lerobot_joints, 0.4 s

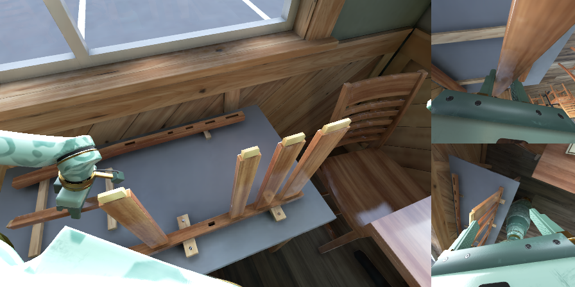R joints 119 66 -98 109 -101 104 -148, 433 -288 1176, 7 27 -96, -35 -90 -28, 110. L joints 78 81 -119 125 -147 96 134, 202 430 859, -31 28 -91, -91 -36 20, 32. Torso joints 380. Base. Head 17 53. Camera 122 22 1409, 57 18 -80, 29 -96 0
{"right_j1.pos": 119.3, "right_j2.pos": 66.2, "right_j3.pos": -98.3, "right_j4.pos": 108.8, "right_j5.pos": -100.5, "right_j6.pos": 104.3, "right_j7.pos": -148.2, "right_grip.pos": 100, "left_j1.pos": 77.5, "left_j2.pos": 80.7, "left_j3.pos": -119.3, "left_j4.pos": 125.0, "left_j5.pos": -146.8, "left_j6.pos": 95.9, "left_j7.pos": 133.9, "left_grip.pos": 29, "t1.pos": 380.4, "forward.pos": 0.0, "left.pos": 0.0, "turn_left.pos": 0.0, "pan.pos": 17.1, "tilt.pos": 53.1}

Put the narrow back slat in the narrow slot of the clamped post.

{"right_j1.pos": 119.3, "right_j2.pos": 66.2, "right_j3.pos": -98.3, "right_j4.pos": 108.8, "right_j5.pos": -100.6, "right_j6.pos": 104.3, "right_j7.pos": -148.1, "right_grip.pos": 100, "left_j1.pos": 85.6, "left_j2.pos": 81.2, "left_j3.pos": -111.7, "left_j4.pos": 126.8, "left_j5.pos": -132.3, "left_j6.pos": 100.9, "left_j7.pos": 113.3, "left_grip.pos": 20, "t1.pos": 380.4, "forward.pos": 0.0, "left.pos": 0.0, "turn_left.pos": 0.0, "pan.pos": 17.1, "tilt.pos": 53.0}
